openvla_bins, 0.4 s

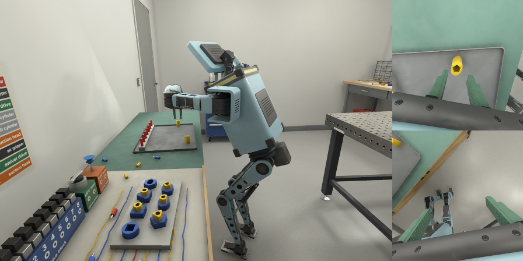R 185 -382 1669, 4 94 33, 49 -30 82, 110. L -142 -102 1657, 4 95 32, 97 4 -23, 39. Base. Camera 528, -4 -94 -33

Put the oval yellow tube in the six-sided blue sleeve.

128 128 128 128 128 128 255 129 127 134 127 129 129 89 128 128 128
